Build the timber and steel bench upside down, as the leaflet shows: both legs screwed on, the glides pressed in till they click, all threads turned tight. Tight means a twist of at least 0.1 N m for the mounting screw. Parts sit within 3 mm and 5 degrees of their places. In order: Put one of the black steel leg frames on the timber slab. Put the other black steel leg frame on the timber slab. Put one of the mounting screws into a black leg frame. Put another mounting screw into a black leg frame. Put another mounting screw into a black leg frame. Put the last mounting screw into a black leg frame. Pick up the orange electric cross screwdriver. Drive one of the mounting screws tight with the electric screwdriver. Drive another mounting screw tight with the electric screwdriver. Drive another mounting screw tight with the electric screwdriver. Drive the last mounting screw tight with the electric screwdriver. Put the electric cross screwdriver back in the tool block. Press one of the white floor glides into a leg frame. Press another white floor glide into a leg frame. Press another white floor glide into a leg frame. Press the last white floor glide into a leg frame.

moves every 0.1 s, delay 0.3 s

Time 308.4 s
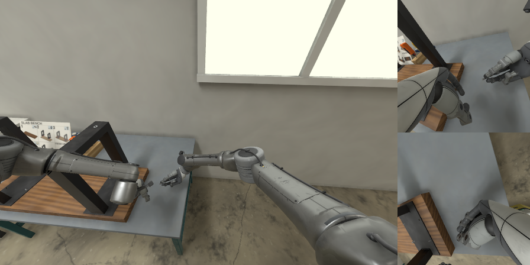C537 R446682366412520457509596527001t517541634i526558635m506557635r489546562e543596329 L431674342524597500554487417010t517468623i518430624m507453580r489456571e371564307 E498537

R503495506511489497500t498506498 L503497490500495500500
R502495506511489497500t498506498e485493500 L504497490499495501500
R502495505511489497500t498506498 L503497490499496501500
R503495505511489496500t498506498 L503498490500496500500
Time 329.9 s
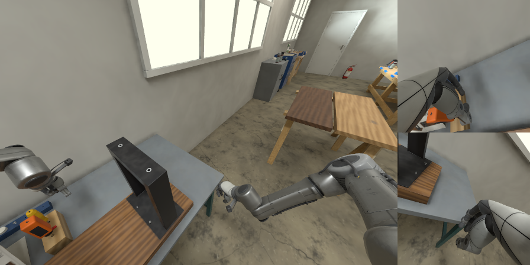C537 R531688346497600502455497589022t515531634i525570636m507570635r489544571e615588310 L349647332515599497590485460010t517468623i518430624m507453580r489456571e346536262 E498537

B496524477
B496518483
B497512489
B499506494
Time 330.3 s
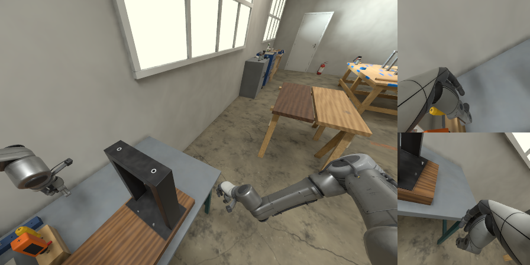C537 R531688346497600502455497589022t515531634i525570636m507570635r489544571e616588311 L349648332515599497590485460010t517468623i518430624m507453580r489456571e347536260 E498537

hold
hold
hold
hold
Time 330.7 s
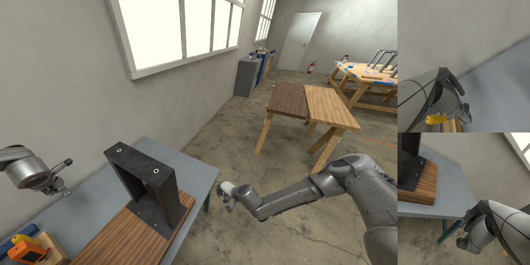C537 R531688346497600502455497589022t515531634i525570636m507570635r489544571e616588312 L349648332515599497590485460010t517468623i518430624m507453580r489456571e348536260 E498537

hold
R501501499 L501500499
R501506499e499506501 L502505500e500507503
R501512500e499513501 L502511500e500514502
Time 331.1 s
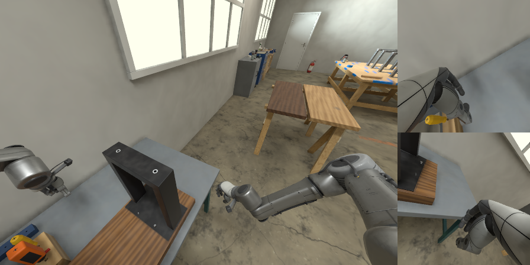C537 R531689346497600502455497589022t515531634i525570636m507570635r489544571e616588312 L349647332515599497590485460010t517468623i518430624m507453580r489456571e347536259 E498537

R501518500e499519501 L501517499e500520502
R501522499e499523500 L500522499e500522503
R500525498e499526499 L501525499e501524505
R500524499e499525500 L501524499e501524504
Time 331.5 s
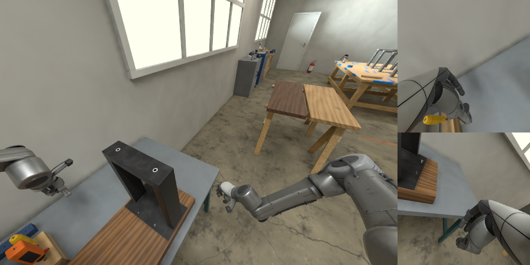C537 R531689346497600502455497589022t515531634i525570636m507570635r489544571e616590312 L349648332515599497590485460010t517468623i518430624m507453580r489456571e347537260 E498537

R501524499e499524500 L501522499e500524503
R501520500e499521500 L501519499e500522501
R501518499e499519501 L501517499e500520501
R501518499e499519501 L501518498e501520502
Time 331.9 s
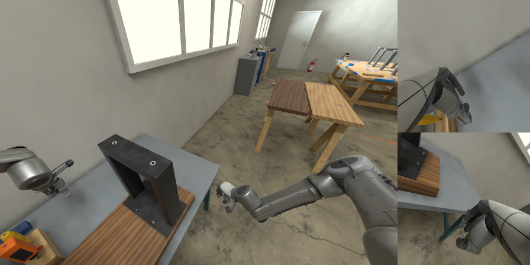C537 R531690346497600502455497589022t515531634i525570636m507570635r489544571e615591312 L349649332515599497590485460010t517468623i518430624m507453580r489456571e347538260 E498537

R501520499e499521501 L501519499e501521502
R501522500e499523500 L501521499e500523502
R501519500e499521501 L501519500e500522502
R500520499e499521501 L501520499e500522502
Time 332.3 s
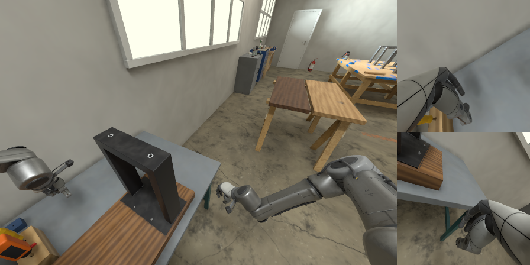C537 R531690346497600502455497589022t515531634i525570636m507570635r489544571e615591312 L349649332515599497590485460010t517468623i518430624m507453580r489456571e347538261 E498537

R500521499e499522501 L501520499e500522502
R501521499e499522500 L501519499e500522502
R501518500e500519500 L500517499e500520502
R501516499e500518501 L500516499e500518501
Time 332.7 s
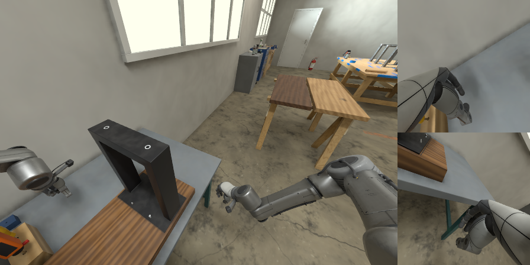C537 R531690346497600502455497589022t515531634i525570636m507570635r489544571e615591312 L349649332515599497590485460010t517468623i518430624m507453580r489456571e347538261 E498537

R500512499e500515502 L501512499e500518499
R501507499e500509502 L501506499e500512499
hold
hold
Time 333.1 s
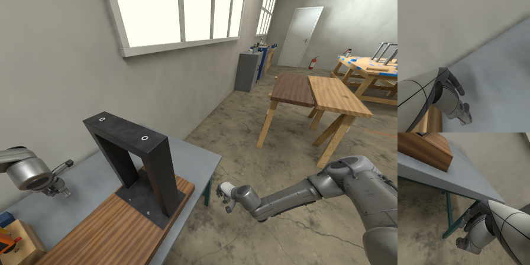C537 R531690346497600502455497589022t515531634i525570636m507570635r489544571e616590312 L349649332515599497590485460010t517468623i518430624m507453580r489456571e347537260 E498537

hold
R500500500
hold
R503500495 L496499498499499501500
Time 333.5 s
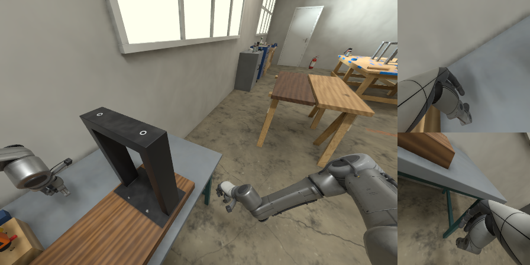C537 R531689346497600502455497589022t515531634i525570636m507570635r489544571e616588312 L349647332515599497590486460010t517468623i518430624m507453580r489456571e347536260 E498537

R507500487 L488498496499496502500
R513501478 L477498494498493503500
R518502469e516502484 L467498491496490504500
R522503463 L459498489495489505500
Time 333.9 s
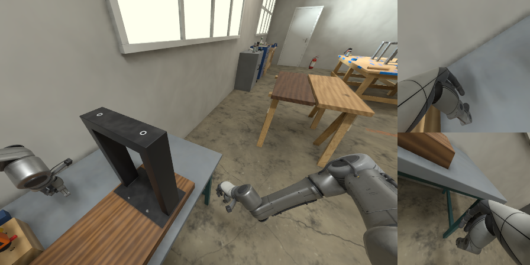C537 R532689344497600502455497589022t515531634i525570636m507570635r489544571e617589311 L347647332514599497591486461010t517468623i518430624m507453580r489456571e347536259 E498537

R525503459499500499500 L454499487496489505500
R526504456e522502473 L451499484496489505500
R526505456e521501472 L451499483496490505500
R527505456e520500471 L452499482497491505500
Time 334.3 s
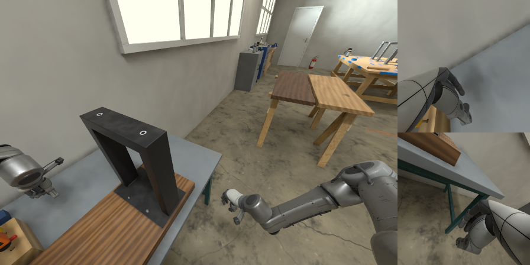C537 R540689331497600502455497589022t515531634i525570636m507570635r489544571e626589301 L332647328509599493596489475010t517468623i518430624m507453580r489456571e347537259 E498537

R527505457499500499500e519499471 L453500479497492504500
R526505458e518498471 L453500476497492504500
R525505459e516497472 L454500474497493504500
R524505460e515496474 L457501472498493504500
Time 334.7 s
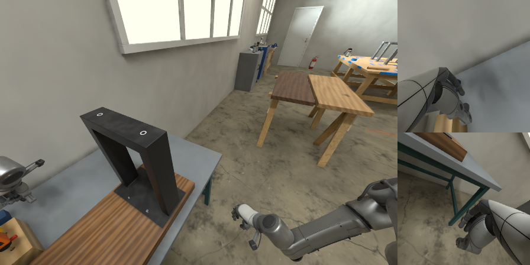C537 R551691313498600501455498589022t515531634i525570636m507570635r489544571e635589289 L310647321505599488599494490010t517468623i518430624m507453580r489456571e346539259 E498537

R524504462e513496474 L458501469498493504500
R523504464e512495476 L460501466497493504500
R522504465499500499500e509495480 L462500464497492505500
R519504469 L466501466498492505500
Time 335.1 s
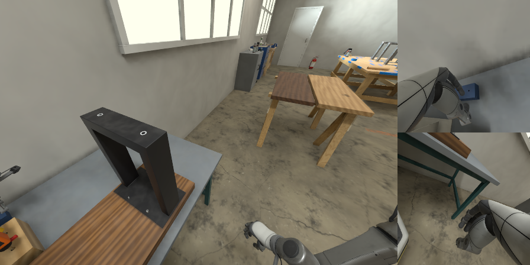C537 R561693295499600501455499589022t515531634i525570636m507570635r489544571e642588277 L290648309502599485600498501010t517468623i518430624m507453580r489456571e345541258 E498537

R516503474 L471501470498494504500
R512503480 L479500476498495503500
R509502486 L486499483498496502500
R506501493 L492499490
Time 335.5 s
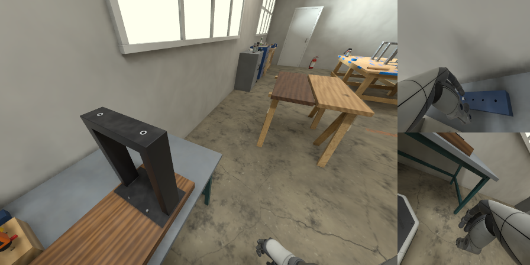C537 R570694282500600500455500590022t515531634i525570636m507570635r489544571e645586269 L274649295498598480599504512010t517468623i518430624m507453580r489456571e345545257 E498537

R503500497
L500499498
hold
hold
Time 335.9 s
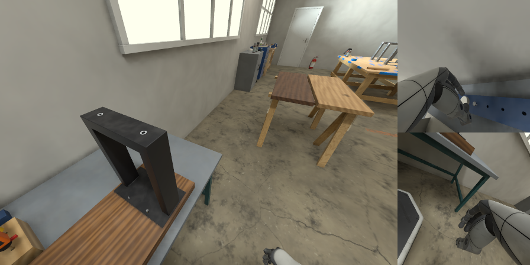C537 R573695277500600500455500589022t515531634i525570636m507570635r489544571e646585266 L269649289498598478598506517010t517468623i518430624m507453580r489456571e345547257 E498537

L501502499
L502507499
L502513499
L501518499
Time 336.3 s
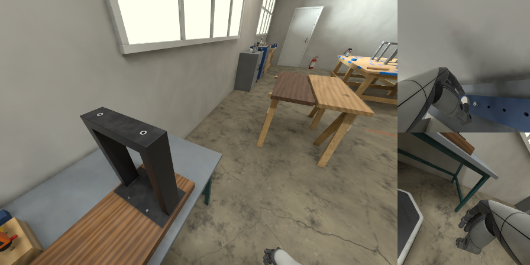C537 R573695277500600500455500589022t515531634i525570636m507570635r489544571e646585266 L268650289497598478598506517010t517468623i518430624m507453580r489456571e345547258 E498537

L501518499
L501514499
L501509499
L501505499
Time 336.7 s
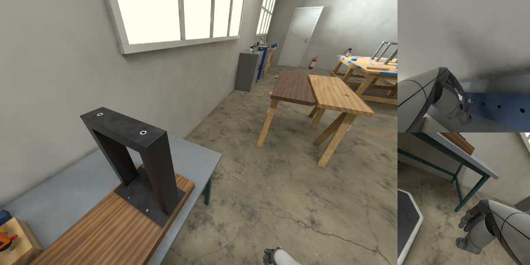C537 R573695277500600500455500589022t515531634i525570636m507570635r489544571e646585266 L269657288497598478598506517010t517468623i518430624m507453580r489456571e345552260 E498537

L501502499
hold
hold
Lt500498500i500503500
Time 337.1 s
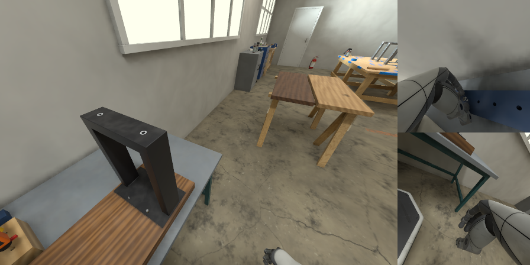C537 R573695277500600500455500589022t515531634i525570636m507570635r489544571e646585266 L269660288497598478598506517010t517468622i518430624m507453580r489456571e345555261 E498537

Lt501495500i501506499
hold
Lt501495500i501506500
Lt501496500i501505500
Lt500496500i500505500
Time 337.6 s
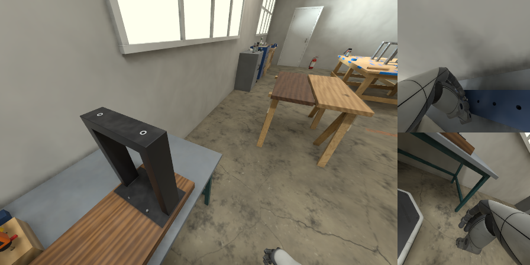C537 R573695277500600500455500589022t515531634i525570636m507570635r489544571e646585266 L269660288497598478598506517004t517464622i519435624m507453580r489456571e345555261 E498537

Lt499500500i500501500
Lt500497499i500503498m500500499r500500499
Lt501495498i501505497m500500497r500500497
L501499499m500500496
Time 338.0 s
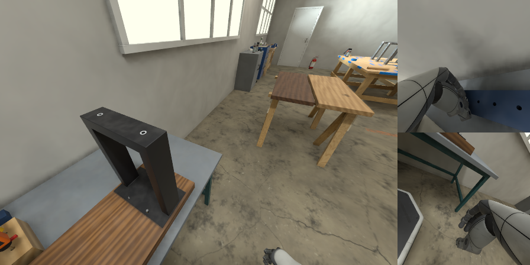C537 R573695277500600500455500589022t515531634i525570636m507570635r489544571e646585266 L269660288497598478598507517000t518461622i519438624m507453580r489456571e345555261 E498537

L501497499t500495499r500500497
L500495500t500496499m500500497r500500497
L500494500t500496499m500500497r500500497
L501492499m500500497r500500497
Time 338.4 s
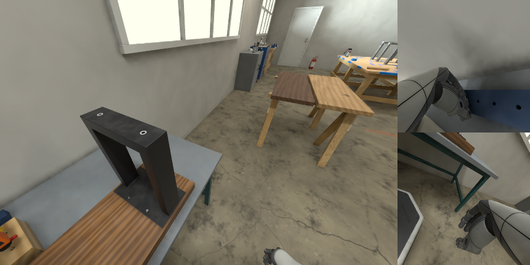C537 R573695277500600500455500589022t515531634i525570636m507570635r489544571e646585266 L269660288497598478598506517000t518461622i519438623m507453576r489456568e345554261 E498537

L501489499i500504499m500500497r500499497
L501486499
L501485499m500499497r500499498
L501486499
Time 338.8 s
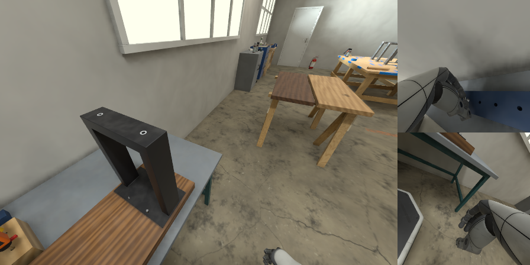C537 R573695277500600500455500589022t515531634i525570636m507570635r489544571e646585266 L269658288497598478598507517000t518461622i519438623m507453573r489456564e345552260 E498537

L501489499
L501494500
hold
hold
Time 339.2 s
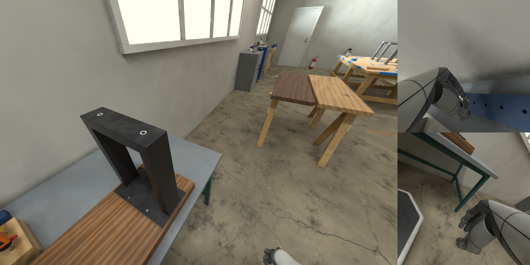C537 R573695277500600500455500589022t515531634i525570636m507570635r489544571e646585266 L269652288497598478598507517000t518461622i519438624m507452570r489455562e344548258 E498537

hold
L501500499
L501503499
L501506499
L501508500
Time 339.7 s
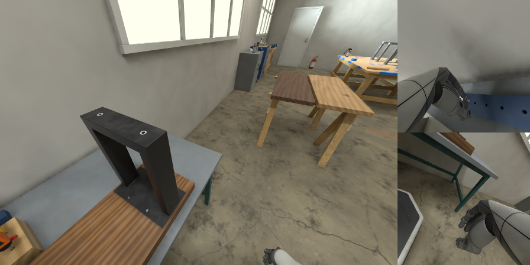C537 R573695277500600500455500589022t515531634i525570636m507570635r489544571e646585266 L269652288497598478598506517000t518461622i519438624m507452570r489455562e345548258 E498537

L501506500
L501504499e501503505
L501502499e502500505
hold
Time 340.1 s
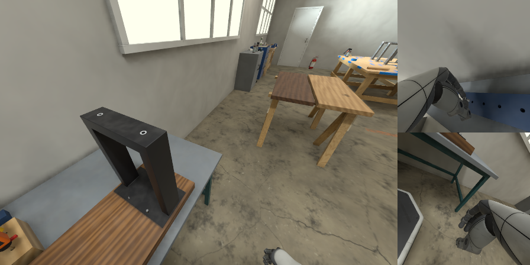C537 R573695277500600500455500589022t515531634i525570636m507570635r489544571e646585266 L269656288497598478598506517000t518461622i519438624m507452570r489455562e345551259 E498537

L501500499
hold
hold
hold
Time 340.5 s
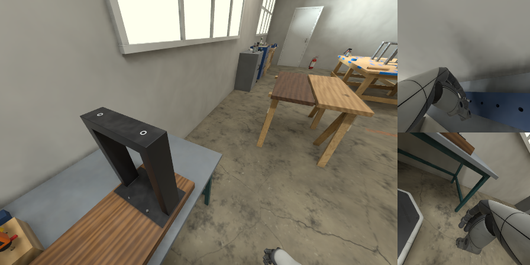C537 R573695277500600500455500589022t515531634i525570636m507570635r489544571e646585266 L269657288497598478598506517000t518461622i519438624m507452570r489455562e345551261 E498537

L501499500
L501501500t500496498r500499499
Lt500496498
L500501499t500496499
L500501499t499496499
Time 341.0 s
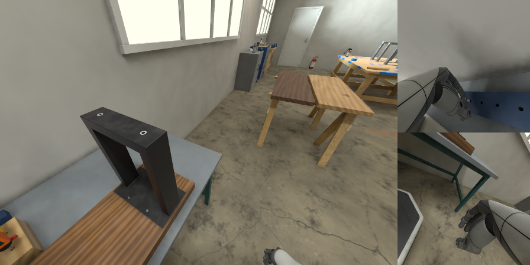C537 R573695277500600500455500589022t515531634i525570636m507570635r489544571e646585266 L269657288497598478598506517000t518461622i519438624m507452570r489455562e345552261 E498537

L501501499t499496499
L501500500t499496499
L501500500t499496499
Lt499496499
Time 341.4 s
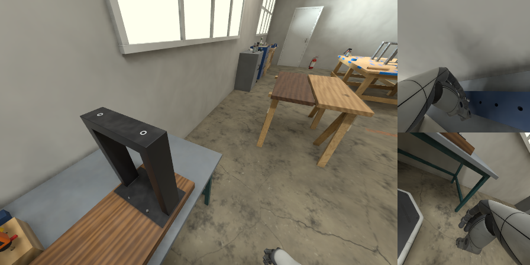C537 R573695277500600500455500589022t515531634i525570636m507570635r489544571e646585266 L269659288497598478598506517000t518461622i519438624m507452570r489454561e345553261 E498537

Lt499496498
Lt499496498
Lt499496498
Lt499496499
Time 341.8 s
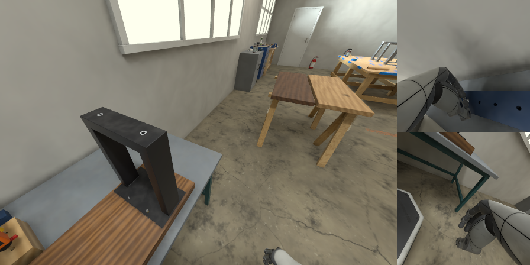C537 R573695277500600500455500589022t515531634i525570636m507570635r489544571e646585266 L269659289497598478598506517000t518461622i519438624m507452570r489454561e345553262 E498537

Lt499496499
Lt499496499
Lt499496499
Lt499496499
Lt499496499
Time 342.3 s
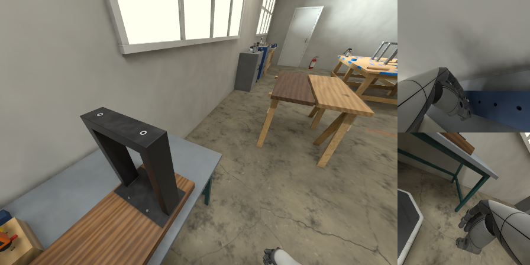C537 R573695277500600500455500589022t515531634i525570636m507570635r489544571e646585266 L269659289497598478598506517000t518461622i519438624m507452570r489454561e345553262 E498537

Lt499496499
Lt499496498
Lt499495498i501505498
L501500499t499495498
L501501499t499495499
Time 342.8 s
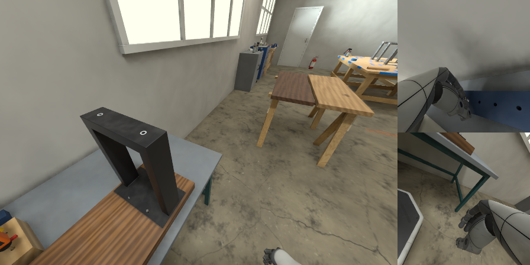C537 R573695277500600500455500589022t515531634i525570636m507570635r489544571e646585266 L269659289497598478598506517000t518461622i519438624m507452570r489454561e345553262 E498537

L501501499t499495499
Lt499495499
L501500499t499495498
Lt499495498
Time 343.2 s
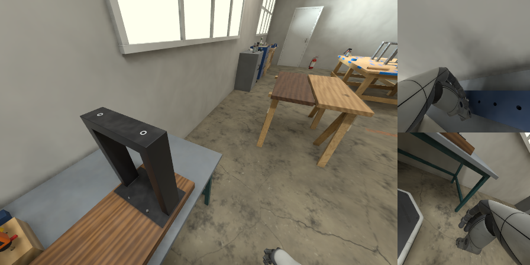C537 R573695277500600500455500589022t515531634i525570636m507570635r489544571e646585266 L269660288497598478598506517000t518461622i519438624m507452570r489454561e345553262 E498537

Lt499495498
Lt499495499
Lt499498499i500503499
Lt500500499i500501500
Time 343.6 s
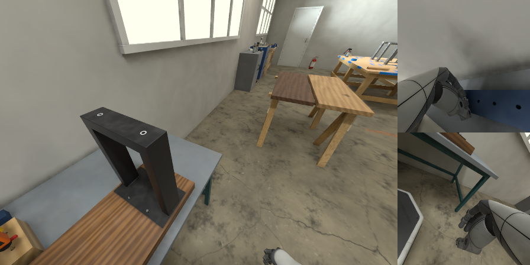C537 R573695277500600500455500589022t515531634i525570636m507570635r489544571e646585266 L269660288497598478598506517000t518460622i519438624m507452570r489454561e345554262 E498537

Lt500501500i500499500
hold
Lt500501500i500499499
Lt500501500i500499500
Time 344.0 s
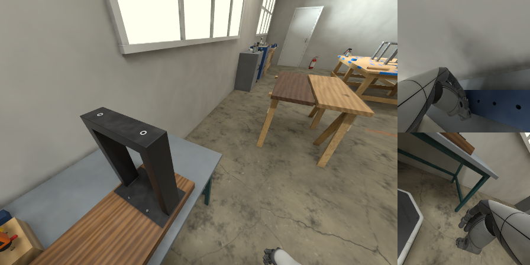C537 R573695277500600500455500589022t515531634i525570636m507570635r489544571e646585266 L269660288497598478598506517000t518461622i519438624m507452570r489454561e345554262 E498537

Lt499505500i499494500m500500501
Lt499506500i499494500m500501505r500502505
Lm500500507r500502507
Lm500500507r500502507
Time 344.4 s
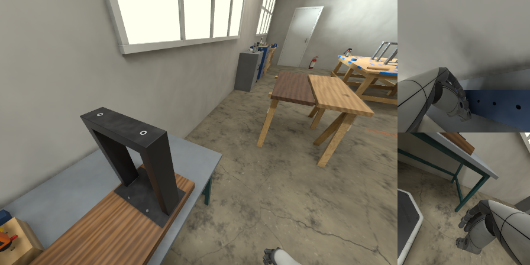C537 R573695277500600500455500589022t515531634i525570636m507570635r489544571e646585266 L269660288497598478598506517002t517463622i519436624m507452570r489454561e345554262 E498537

Lm500500505r500501505
hold
Lm500500502r500500502
hold
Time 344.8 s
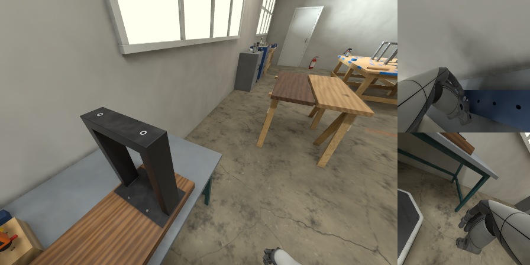C537 R573695277500600500455500589022t515531634i525570636m507570635r489544571e646585266 L269660288497598478598506517010t517468622i518430624m507453577r489456569e345554262 E498537

hold
L500498500
hold
L501499501
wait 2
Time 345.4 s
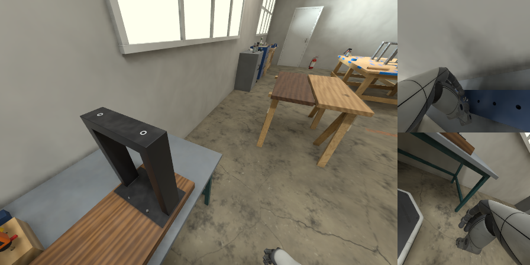C537 R573695277500600500455500589022t515531634i525570636m507570635r489544571e646585266 L269660289497598478598506517011t517468622i518430624m507453580r489457571e345554262 E498537

hold
L500499499
L500500499
hold
hold
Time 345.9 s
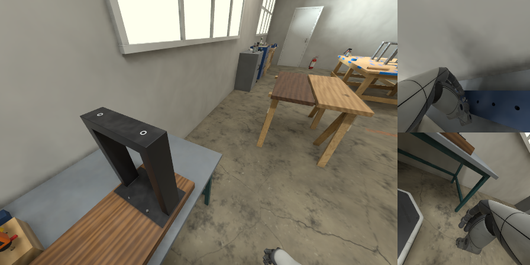C537 R573695277500600500455500589022t515531634i525570636m507570635r489544571e646585266 L269660289497598478598506517011t517468622i518430624m507453580r489457571e345554262 E498537

Lt500499500i500502500
Lt501495500i501505500
Li501505500
Lt501495500i501506500
Lt501495500i501505500
Li500505500
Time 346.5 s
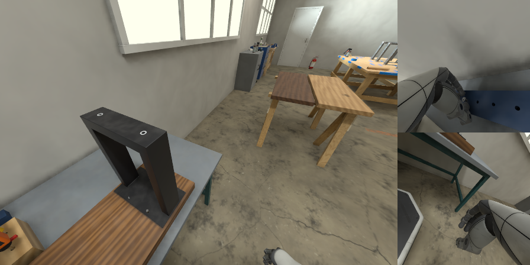C537 R573695277500600500455500589022t515531634i525570636m507570635r489544571e646585266 L269660289497598478598506517005t517465622i519434624m507453580r489457571e345554262 E498537

Lt501495500i500506500
Lt500498499i500503498
Lt500496498i501505497m500500497r500500497
Lt500496498
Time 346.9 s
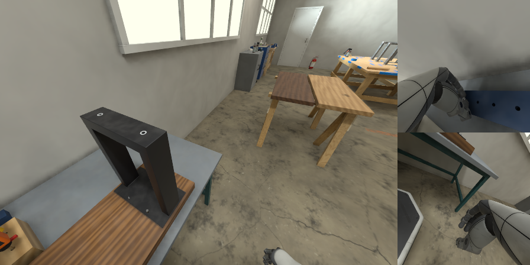C537 R573695277500600500455500589022t515531634i525570636m507570635r489544571e646585266 L269660289497598478598507517000t518461623i519438625m507453580r489457571e345554262 E498537

Lt500494499i501506498m500500496r500500497
L501497500t500495499m500500497r500500497
L501496500
L501496499t500495498m500500497r500500497
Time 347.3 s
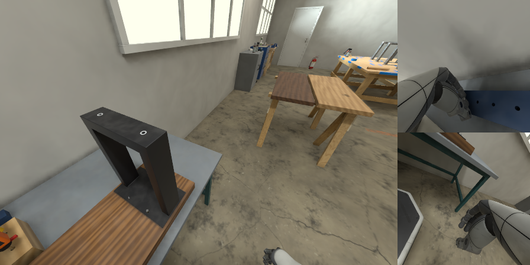C537 R573695277500600500455500589022t515531634i525570636m507570635r489544571e646585266 L269661289497598478598506517000t518461622i519439624m507453577r489457568e345554262 E498537

L501494499t500496498i501504498m500500497r500499497
L501492499t500497499r500499498
L501489499t500497499i500503498r500499500
L501486499m500500501
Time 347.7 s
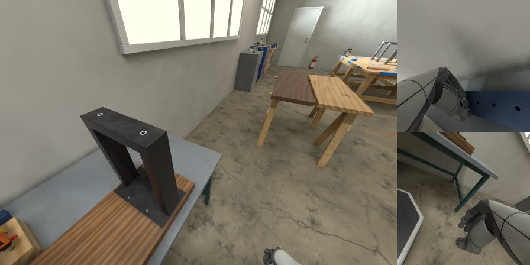C537 R573695277500600500455500589022t515531634i525570636m507570635r489544571e646585266 L269659289497598478598506517000t518461622i519439624m507453573r489456565e345553262 E498537

L501484499t500496499
L501486499
L500489499
L501494499
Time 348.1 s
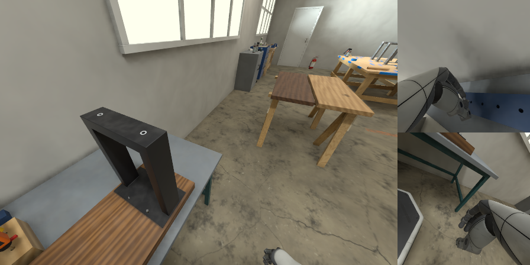C537 R573695277500600500455500589022t515531634i525570636m507570635r489544571e646585266 L269654289497598478598507517000t518461622i519439624m507453573r489455564e345550260 E498537

hold
hold
hold
L504493505500497500500
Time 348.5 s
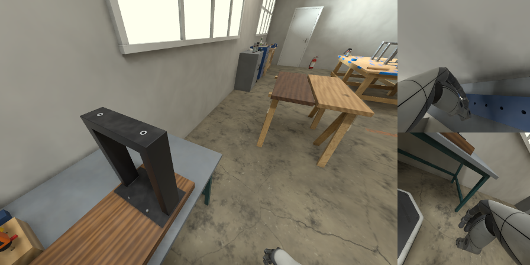C537 R573695277500600500455500589022t515531634i525570636m507570635r489544571e646585266 L269652289497598478598506517000t518461622i519438624m507453573r489455565e345548259 E498537

L508487510500494500500
L513481517500491500500
L517477521500487500500
L521473525500485500500
L524470527500484500500t500496498i501505498
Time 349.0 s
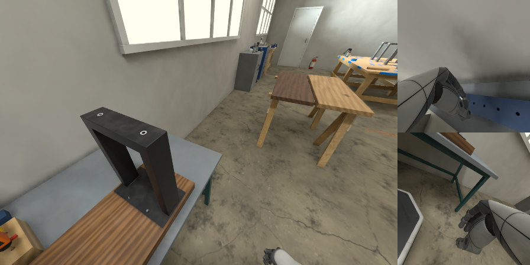C537 R573695277500600500455500589022t515531634i525570636m507570635r489544571e646585266 L272647293499598478597506524000t518461622i519438624m507453573r489455565e345546260 E498537

L526468527499483500500t500495498m500500499
L528467526499483500500t500495498r500500499
L530468525500483500500t500495499i501506498m500499498r500499498
L533469523500483499500t500495499m500499498
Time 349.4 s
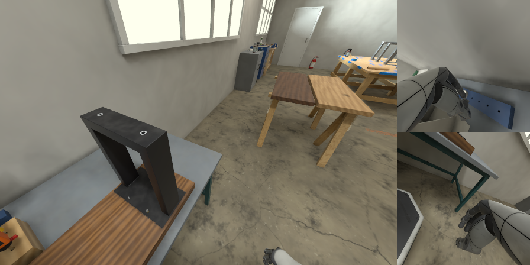C537 R573695277500600500455500589022t515531634i525570636m507570635r489544571e646585266 L282635304503598479588507546000t518461622i519438624m507453573r489455565e347543266 E498537

L535471520499483499500t500495499
L538474517499484499500t500495498m500500499r500500499
L543479514499484499500t500494498
L544484511499483499500t500494498e507491511
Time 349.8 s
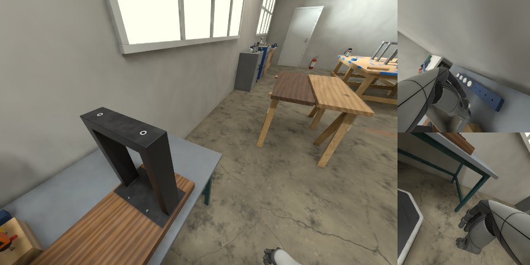C537 R573695277500600500455500589022t515531634i525570636m507570635r489544571e646585266 L295623314508598481574507566000t518461623i519439624m507452571r489454563e349539271 E498537

L541490507499485499500t500495498e505494510
L536495504499487499500t500495498
L527499502499490499500t500495498
L519500501500494499500t500495498
